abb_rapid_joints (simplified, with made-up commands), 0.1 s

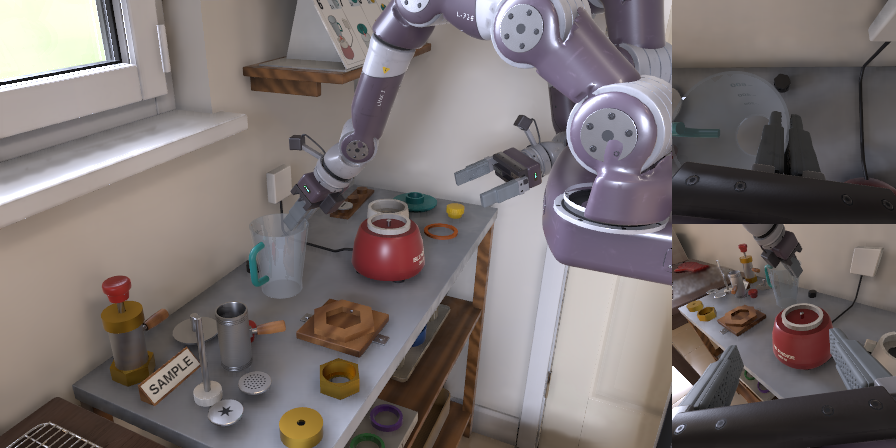R joints 47 18 78 107 -83 -75 152, 308 -140 171, 70 65 -29, 70 -71 8, 94. L joints -17 48 16 93 37 -17 145, 596 71 130, 61 0 -79, -16 -98 -13, 9. Torso joints 737. Base. Camera 63 918 575, 42 -81 -41, -89 -46 -2
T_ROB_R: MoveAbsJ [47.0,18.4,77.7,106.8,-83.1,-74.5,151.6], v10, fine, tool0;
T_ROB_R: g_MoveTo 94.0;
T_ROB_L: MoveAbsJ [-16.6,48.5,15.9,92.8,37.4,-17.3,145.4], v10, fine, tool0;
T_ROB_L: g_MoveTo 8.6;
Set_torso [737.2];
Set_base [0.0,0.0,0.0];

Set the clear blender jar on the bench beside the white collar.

T_ROB_R: MoveAbsJ [47.1,18.4,77.7,106.7,-83.2,-74.5,151.6], v10, fine, tool0;
T_ROB_L: MoveAbsJ [-19.4,48.1,12.5,94.9,46.1,-16.8,138.2], v150, fine, tool0;
T_ROB_L: g_MoveTo 0.1;
